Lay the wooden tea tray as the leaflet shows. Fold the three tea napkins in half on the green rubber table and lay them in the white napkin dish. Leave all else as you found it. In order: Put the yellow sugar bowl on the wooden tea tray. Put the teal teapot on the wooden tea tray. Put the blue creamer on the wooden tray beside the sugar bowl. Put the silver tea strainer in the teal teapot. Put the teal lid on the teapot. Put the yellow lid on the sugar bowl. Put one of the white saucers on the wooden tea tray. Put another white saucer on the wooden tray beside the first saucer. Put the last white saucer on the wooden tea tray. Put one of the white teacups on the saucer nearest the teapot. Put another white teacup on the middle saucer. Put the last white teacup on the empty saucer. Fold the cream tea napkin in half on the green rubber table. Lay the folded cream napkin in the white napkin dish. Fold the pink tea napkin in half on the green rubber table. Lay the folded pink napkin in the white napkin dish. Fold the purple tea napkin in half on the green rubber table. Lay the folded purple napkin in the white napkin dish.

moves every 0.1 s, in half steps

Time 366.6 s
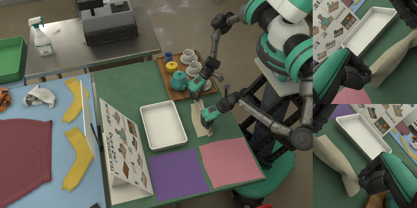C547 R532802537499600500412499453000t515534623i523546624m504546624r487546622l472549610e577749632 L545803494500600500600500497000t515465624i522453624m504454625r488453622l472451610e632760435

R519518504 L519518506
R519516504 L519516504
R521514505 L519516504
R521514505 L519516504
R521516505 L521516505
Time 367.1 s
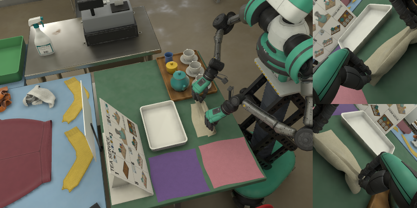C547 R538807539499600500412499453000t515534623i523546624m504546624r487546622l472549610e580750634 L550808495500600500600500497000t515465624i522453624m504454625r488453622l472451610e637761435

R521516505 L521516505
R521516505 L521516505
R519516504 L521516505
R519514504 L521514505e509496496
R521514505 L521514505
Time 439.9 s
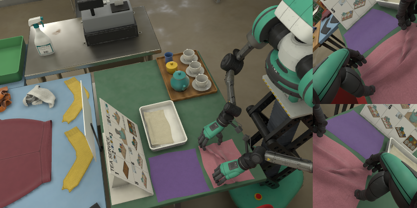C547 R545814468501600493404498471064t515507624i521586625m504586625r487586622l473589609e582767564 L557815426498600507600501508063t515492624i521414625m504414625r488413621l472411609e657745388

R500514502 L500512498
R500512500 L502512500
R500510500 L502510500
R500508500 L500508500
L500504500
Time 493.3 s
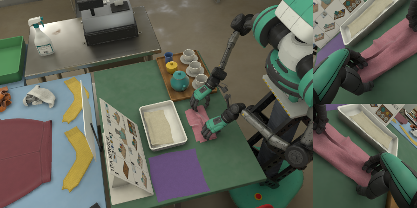C547 R539817534498600493406496466042t515518624i521575626m504575625r487575622l473577609e602742617 L549818490498600505599501514042t515482624i521425626m504425625r487425621l472423609e627772423

R506506501 L506506499500500500500t500496500m500505500
R509506504500500500500i500494500m500498500r500495500l500496500 L508506500t500495500i500506500l500505500
R511506505t500504500i500494500m500501500r500495500l500495500 L510506500500500500500t500495500i500506500m500505500r500505500l500505500
R509506504t500503500i500494500r500495500l500495500 L510506502i500506500m500505500r500505500l500505500
R509506504500500500500t500503500i500494500r500495500l500495500 L510506502500500502500t500496500i500506500m500505500l500505500
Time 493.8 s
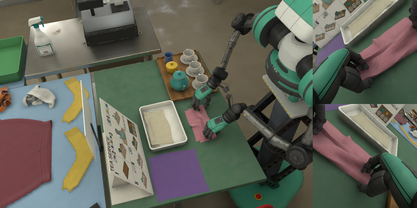C547 R540817535497600493406495466030t515526624i521566626m504576625r487567622l472570609e602742618 L551818490497600505599502514027t515475624i521435626m504431625r487433621l472431609e629772423

R509506504t500503501i500494500m500500501r500495500l500495500 L510506502t500496500i500506500m500505500r500505500l500505500
R509506504498502500500t500502501i500494500r500495500l500495500 L510508500t500496500i500506500m500505500r500505500l500505500
R510506502t500502500i500494499r500495500l500495500 L508506500500500502500t500497500i500506499m500505500l500505500
R510508502500500500500t500503500i500494500m500499500r500495500l500495500 L510506500t500497500i500507499m500505500r500505500l500506500
R509508504500500502500t500503500i500495500r500495500l500495500 L510506502500500502500t500497500i500506500m500505500r500505500l500506500
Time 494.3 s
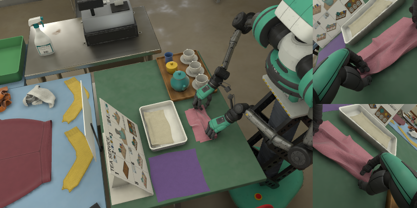C547 R541817535496600493406493466021t515532624i521558625m504578626r487560622l472563609e604741619 L552818491495600505599504514013t516468624i521443625m504437625r487439621l472438609e630772422

R509506504i500495500m500499499r500495500l500495500 L510506502m500505500r500505500l501506500
R509506504500500500500t499502501i500494500m500499500r500495500l500494500 L510506502t500498501i500505500m500505500r500505500l501506500
R510506502t499502501i500494500r500495500l500494500 L510506502500500502500t500497501i500506499m500501500r500505500l500506500
R508506502500500500500t499501501i500494499r500495500l500494500 L510506502t500497501i500506499r500505500l500505500
R508508502500500500500t500504500i500498499r500494500l500494500 L508508500t500495500i500505499m500499500r500505500l500506500
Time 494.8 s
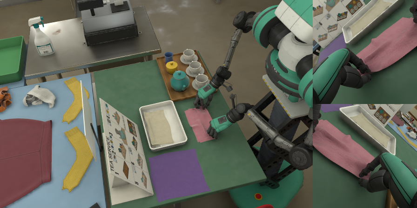C547 R543817536494599492406492466012t515537625i521552626m504576626r487552622l472554609e605740619 L554818491493600504599506515004t515463625i521449626m504439626r487447622l472448609e632772422

R507508504500500500500t500505500r500494500l500494500 L506508501500500500500t500495500r500505500
R505508503500500500500t500505498i499494498m500498499r500505500l501505500 L506506501t500493498i499506498m500503499l500501500
Rt501512496i499489496m500495499 Lt501486495i499511496m500506498
R504506501t502519492i498485494m500493498r501506500l501506500 Lt502481492i498515494m500508497r501503500l500499500
Rt502520492m500494499
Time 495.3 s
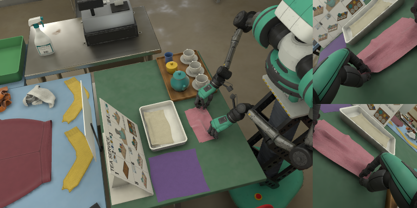C547 R543817536493599492406491466007t514539624i520551626m504571624r487555622l473557610e605740620 L554818491493600505599507515000t515461624i520448626m504444624r487451622l472450610e632772422

Ri499485494 Ll500501500
hold
hold
hold
Rt503515494i495486494
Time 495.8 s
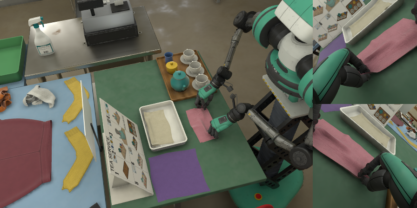C547 R544817536494599492406491466000t512544622i524550626m504569624r488555622l473557610e605740620 L555818491493600505599507515000t514461624i519448626m504444624r488452622l472451610e632772422

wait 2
Rt505513495r500499500
hold
R500502502t505512496i496487495r499500500 L502504498t503483493i501514495m501502500r500500499l500499500
R500500502t504501499i497497498m500501500r499506500l499505500 L502502498t502492497i502505498m500497501r499493500l499493501
R500496502t504486502i500512500m500503501r500514500l499513500 L502498498t501507499i502489500m500490501r499480502l499486501
R500494502t505477503i499519500r501512499l500516500 L502496498t500515500i500487499m500486501r500480500l500480500
R500494500t505475502i499522499m500503501r501509500 L500496498t500517500i500480499m500487501r501485500
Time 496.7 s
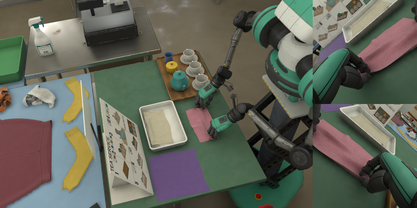C547 R544817536494599492406491466016t514535624i522560626m504571625r488565622l472568610e605739620 L555818491493600504599506515011t515465624i521442626m504436625r487436623l471438610e632772422

Rt501486501i499514500r500508500l501507499 L500496500t500512501i500486499m500493501r501493498l501492499
R500498500t500495500i500505500 Li500493500m500498500l501495499
hold
Ri500499500
Lt500499500
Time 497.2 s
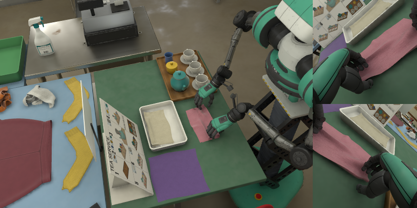C547 R544816536494599492406491466037t515521624i521573626m504572625r488573622l473575609e605739620 L555818491493600504599506515033t515477625i521429625m504430625r488429621l473427609e632772422

R498500498500500498500 L498500500
R497498497 L496498499500500498500
R495496497501500496500 L494496499501500496500
R495496497 L492496500501500494500
R493496494503502497500 L492496500499500494500
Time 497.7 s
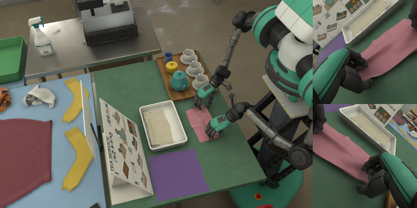C547 R543816536496600493406494467036t515521624i521572626m504572625r488573622l473575609e604739620 L553817491496600505599503515032t515477624i521429625m504430625r488429621l473427609e631772422

R493498494503502495500 L492496498
R493498494501500494500 L492498498501500496500
R495496497501500496500 L494498501501500494500
R497496497501500496500 L494496501
R497498497 L496498499500500498500
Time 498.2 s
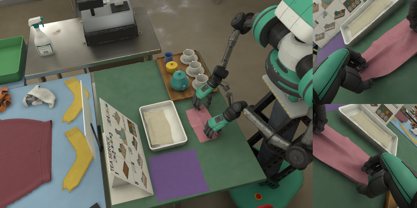C547 R541815535501600494406499467036t515521624i521572626m504572625r488573622l473575609e602741618 L552816491500600505599499514032t515477624i521429625m504430625r488429621l473427609e629772423

hold
hold
L500498500
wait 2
R498496500502502500500t500499500i500501500m500501500r500501500l500501500 Lt500498500i500501500m500501500r500501500l500501500
R496494499t500495500i500505500m500505500r500505500l500505500 L500498500t500497500r500505500l500505500
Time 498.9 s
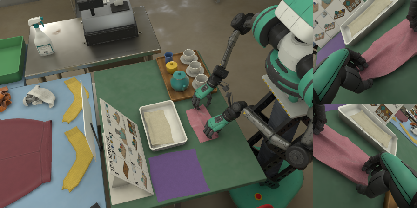C547 R541815535501600495405499468037t515521624i521573626m504573625r488574622l473575609e602741618 L552816491500600505599499514031t515476624i521430625m504430625r488430621l473428609e629772423

R497490497 Lt500489498i500505499m500503499
R497488497502500500500 L502496500498502500500t500498500i500501500m500501500r500503500l500503500
R495488497r500501500 Lt500491498i500505499m500503499r500503500l500503500
R497492497 Lt500505501i500500501m500500501r500498500l500498500
R498496500
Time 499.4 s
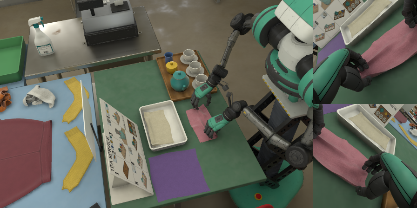C547 R540812534500600496405499468046t515516624i521577626m504577625r488578622l473579609e601742617 L552816491500600504599499514022t515470624i521434625m504432625r488434622l472432609e628772423

hold
Li500499500
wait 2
R500502500
R500506500 L500502502
R502510500 L500504502
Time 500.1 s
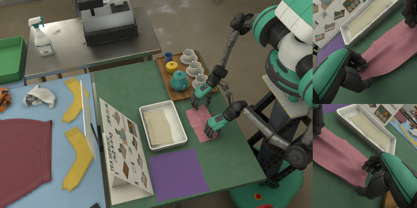C547 R540813534500600496405499468046t515516624i521577626m504577625r488578622l473579609e601742617 L552816491500600504599499514027t515474625i521432626m504432626r488432622l472430609e628772423

R502512500 L500504500
R500512498 L500506500
R500512498 L500506500
R500510500 L500504500
R500506500 L500502500
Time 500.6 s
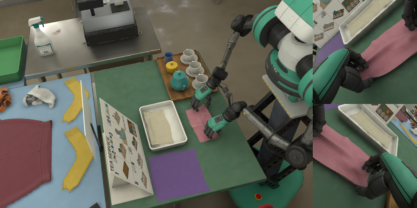C547 R540816534500600496405499468046t515516624i521577626m504577625r488578622l473579609e602743616 L552817491500600504599499514028t515474625i521432626m504432626r488432622l472430609e628772424

R500502500
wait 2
L500500500
R500500500
R500502500 L500502500
hold
R500502500 L500502500
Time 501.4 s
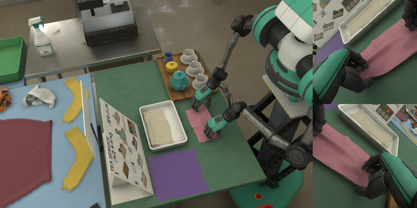C547 R540817534500600496405499468046t515516624i521577626m504577625r488578622l473579609e602744616 L552818491500600504599499514028t515474625i521432626m504432626r488432622l472430609e629772424

R500502500 L500502500
hold
R500502500m500501501 L502502500
Lm500501500
L500502500
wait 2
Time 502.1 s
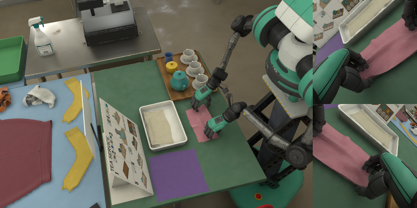C547 R540817534500600496405499468046t515516624i521577626m504577625r488578622l473579609e602744616 L552818491500600504599499514027t515474625i521432625m504432625r488432622l472430609e629772424

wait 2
R502502500t500505500i500494500m500496501r500495500l500494500 L502502500t500494500i500505500m500506500r500505500l500505500
R506502501 L504502501
R508502502t500505500i500494500m500495500r500495500l500494500 L508502502i500506500r500505500l500505500
R507504504t500505500i500494500m500494500r500495500l500495500 L508502502t500495500i500506500m500506500r500505500l500505500
R507504504500500498500t500504500i500494500m500494500r500495500l500495500 L508502500t500495500i500506500m500505500r500505500l500505500
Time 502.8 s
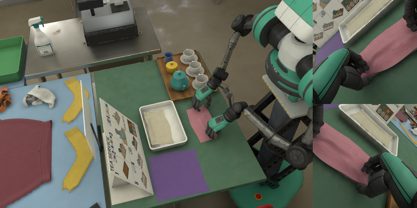C547 R541817534500600496405498468035t515521625i521570626m504573625r488572622l473572609e602743617 L553818491500600504599499514015t515468625i521438626m504438625r488438622l472436609e629772424

R510502502t500504500i500494500m500495500r500495500l500495500 L508502500t500495500i500506500m500505500r500505500l500505500
R510502502t500504500i500493500m500494500r500495500l500495500 L508502502t500495500i500507500m500506500r500505500l500505500
R507504504t500505500i500494500m500494500r500495500l500495500 L508502502t499494500i500507500r500505500l500505500
R507504504t500505500i500493500r500495500l500496500 Lt499494499i500507499m500506499r500505500l500505500
R508504502t500505500i500493500m500495500r500495500l500496500 L506504499t499493499i500508498m500506499r500505500l500505500
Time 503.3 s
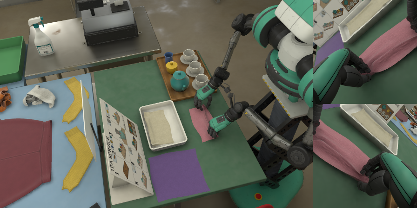C547 R543817535500600496405499468019t516529625i521560626m504565625r488563622l472564609e603742617 L554818492500600505599499514002t515463625i521447626m504445626r488446622l472444609e630772423

R508502502t500505500i500493500m500495500r500495500l500496500 Lt500492499m500507499r500505500l501505500
R509502504t499505500i500493499m500495500r500495500l500496500 L504502499t500493498i499504499m500502499r500506500l501506500
R507504504t499505500i500492499m500495500r500495500l500496500 Lt501483494i499510496m501505497
R507502504t500505500i500493499m500495500r500495500l500496500 Lt502474489i498515494m501508496
R507502504t500506500i500493499r500495500l500496500 Lt502472488i498517493m501508496
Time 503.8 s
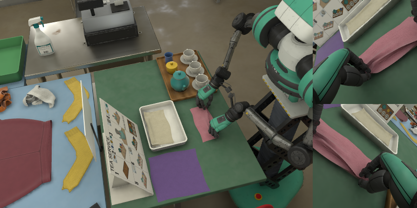C547 R544817535500600496405499468007t515534625i521553626m504559625r488557622l472559609e604742618 L555818492500600505599499514000t516461625i522447626m504447625r488452622l473451609e631772423

R510504502t500507499m500495500r500495500l500496500 Li498517493
R508504502t500508499i499496499m500495500r500495500l500496500
Rt500509499m500495500r500494500l500495500 L500500500m500507497
Rt500503499m500494499r500495500l500495500
R503504503m500494499l500495500
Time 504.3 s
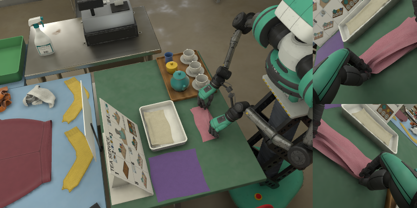C547 R545817535500600496405499468002t515536626i521553626m504554626r487548622l472551609e604741619 L555818492500600505599499514000t516459625i525448626m504448625r488453622l473451609e631772423

Rt501509498i500494498m500498499 L500502500
Rt502519494i499489496m500497498 Lt502473488
Rt503528490i498485494m500495497
Rt503529487i498483493m500493496
hold
Rt504528488
Ri501482493
R500502502t504526489i501483493 L500500500t501475490i495515494
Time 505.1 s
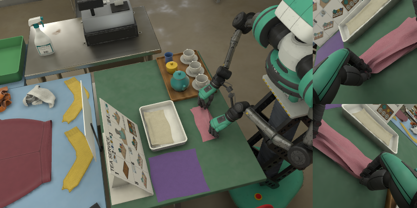C547 R545816535500600496405499468000t513539625i519553626m503553625r488547622l472549609e604741619 L555818492500600505599499514000t516459625i525448626m504448625r488453622l473451609e631772423

R500498502t504525490i501484494m501494497 L498496500t501476490
R500494502t504524490 L498490500t501477491i495514494
R498486502t503523491i500485494 L498484500t501478491m501506497
R498482500 L498482500
R498480500i501486495 L498480500
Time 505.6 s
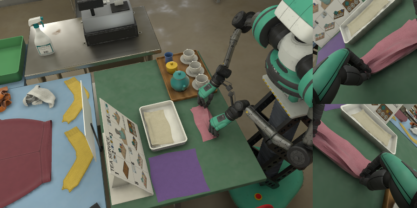C547 R545814536501600496405499468000t514539625i520553626m503553625r488547622l472549609e603739619 L555815492500600504599499514000t516459625i523448626m504448625r488453622l473451609e630772423

R496480499t503522492 L496480499
R494482499 L494482499t501479492
R492482498m501495498 L492482498
R490482498 L492482498t501480492
R492482498m501494497 L492482498
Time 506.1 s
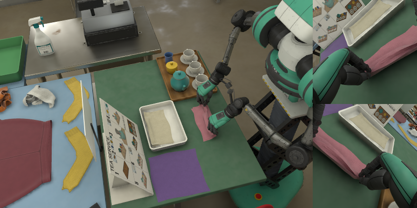C547 R543809535501600496405499468000t514539625i522551626m504554626r488547622l472549609e602738620 L553810491500600504599499514000t516459625i523447626m504448626r488453622l473451609e628772423

R492482498 L492482498
R492482498 L492482498
R492482498 L493482496
R492484498 L493484496i497514494
R494488499 L494488499
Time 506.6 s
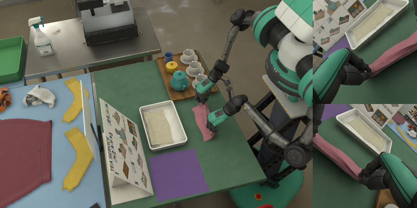C547 R542805535501600496405499468000t514539625i522551626m504554626r488547622l472549609e601736620 L551806491500600504599499514000t516459625i523447626m504448626r488453622l473451609e626772424

R496492499 L498492500
hold
L500498500
hold
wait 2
R496494499 L496494499
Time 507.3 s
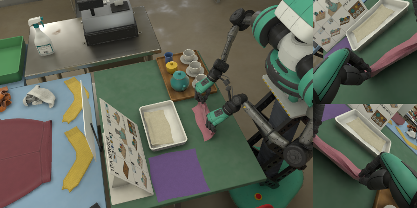C547 R541803535501600496405499468000t514539625i522551626m504554626r488547622l472549609e600736620 L551804491501600504599499514000t516458625i524447626m504447626r488453622l473451609e626771424

R492488500 L494488499
R486482499 L490482498
R482478498 L486476499
R480476497 L482474498
R480476497 L484474498
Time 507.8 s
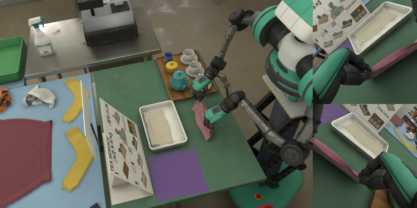C547 R537799534501600496405499468000t514539625i522551626m504554626r488547622l472549609e598736620 L547799490500600505599499514000t516458625i524447626m504447626r488453622l473451609e623771425

R480476497 L484476498e477494501
R480476499 L484476498e477492501
R480476499 L484476498
R478476499 L482474500
R478478499500498500500 L482476500
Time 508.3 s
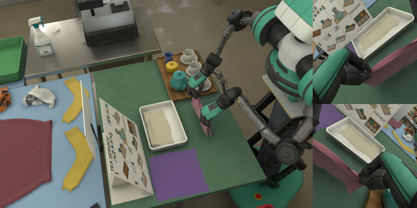C547 R531791534501600496405499468000t514539625i522551626m504554626r488547622l472549609e596736619 L542792490500600505599499513000t516458625i524447626m504447626r488453622l473451609e618769426

R478478499500498502500 L480478499500502502500
R478478499500498502500 L478480497499504504500
R478478499497496503500 L480480499499506504500
R476480499497496503500 L480480499499506504500
R475482500499496504500 L478480499499506504500
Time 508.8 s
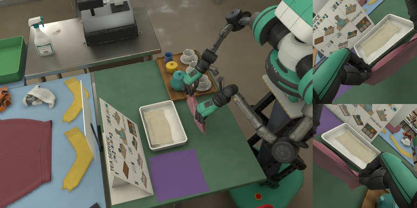C547 R524786533499600495406497465000t514539625i522551626m504554626r488547622l472549609e593735618 L536787490498600504600502509000t516458625i524447626m504447626r488453622l473451609e613767427

R475482500497496503500 L477482501499506504500
R475480500 L477482501499506504500
R475480500498496502500 L478482499499506506500
R478482499497496503500 L478482499499506506500
R482486500 L482484498
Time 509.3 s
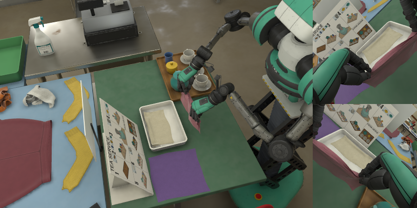C547 R518781533496600492408494462000t514539625i522551626m504554626r488547622l472549609e591735617 L530782490494600503600506503000t516458625i524447626m504447626r488453622l473451609e609765427

R485490501500498502500 L488490499500504502500
R492494500 L494496501
L498498500
hold
hold
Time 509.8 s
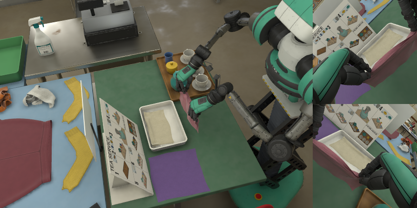C547 R516780533496600492408493461000t514539625i522551626m504554626r488547622l472549609e590735616 L529781490493600503600507502000t516458625i524447626m504447626r488453622l473451609e608765427

hold
hold
hold
hold
hold
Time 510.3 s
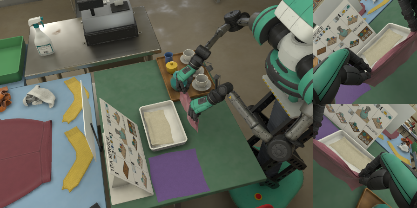C547 R516780533496600492408493461000t514539625i522551626m504554626r488547622l472549609e590735616 L529781490493600503600507502000t516458625i524447626m504447626r488453622l473451609e608765427

hold
hold
R494498501 L494498499
R487498501 L486498499
R480498499 L478498499
R473498500 L473498500
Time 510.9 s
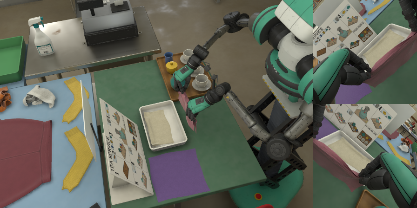C547 R513780533496600492408493461000t514539625i522551626m504554626r488547622l472549609e589736615 L525781490493600503600507502000t516458625i524447626m504447626r488453622l473451609e606764428

R469498499 L471498500
R471498500 L472498498
R471498500 L471498500
R471498500 L473498500
R471498500 L472498498
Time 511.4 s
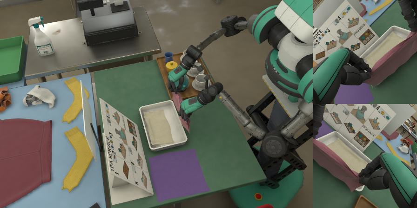C547 R505779533496600492408493461000t514539625i522551626m504554626r488547622l472549609e585739611 L517781490493600503600507502000t516458625i524447626m504447626r488453622l473451609e602762430

R473498500 L472500498
R473502500 L474502498
R473506500 L476504499
R478510499 L478508499
R480514499 L480514497
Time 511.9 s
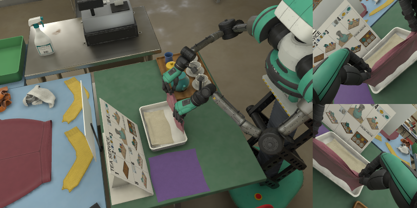C547 R498781533496600492408494461000t514539625i522551626m504554626r488547622l472549609e582742607 L510782489493600503600507502000t516458625i524447626m504447626r488453622l473451609e599760432

R484516498 L482518498
R488520499 L486520497e496496499
R492524500 L490522498
R494526499 L494526499
R494526499 L496526499
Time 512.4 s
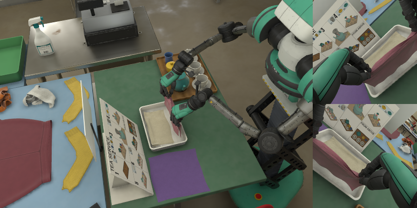C547 R495787533496600492408493461000t514539625i522551626m504554626r488547622l472549609e581744605 L507788489493600503600507502000t516458625i524447626m504447626r488453622l473451609e599760433

R494526499 L494526499
R492526498 L492526498
R490524498 L491526496
R486522497502498502500 L487524495500500502500
R484522496501496504500 L484522496
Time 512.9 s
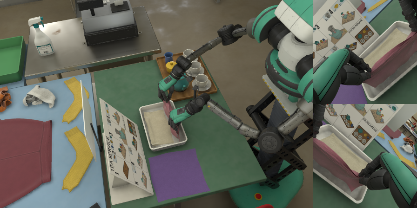C547 R492794532495600493409493460000t514539625i522551626m504554626r488547622l472549609e581747602 L504796488493600503600507502000t516458625i524447626m504447626r488453622l473451609e599760434

R484522496501496504500 L484520496499502504500
R482520498501496506500 L482518496499502506500
R482518496499496506500 L482520496499502506500
R482518496499496506500 L481518496501502504500
R481520496501496506500 L481518494501502504500
